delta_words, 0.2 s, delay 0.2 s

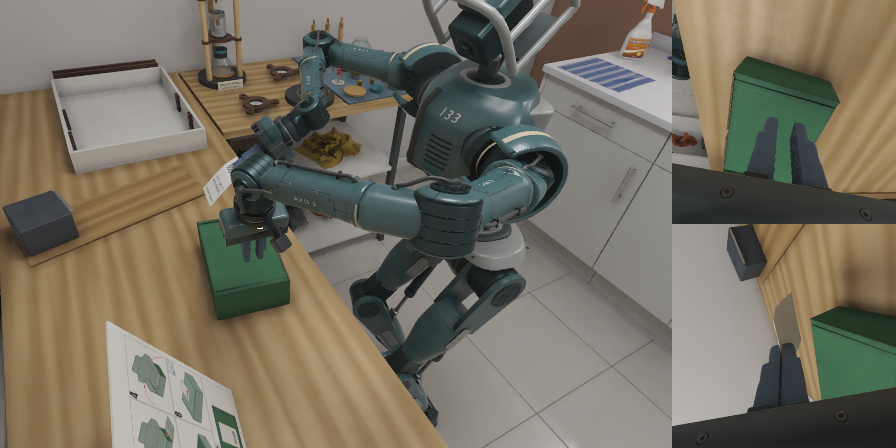R -179 599 916, -78 50 -37, 46 86 20, 0. L -113 619 650, -9 98 20, -91 0 -41, 14. Base. Camera 1614, 5 64 77, 100 -7 0

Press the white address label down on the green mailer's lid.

R right 0 cw 1 L right 0 tipaway 0 B493512461
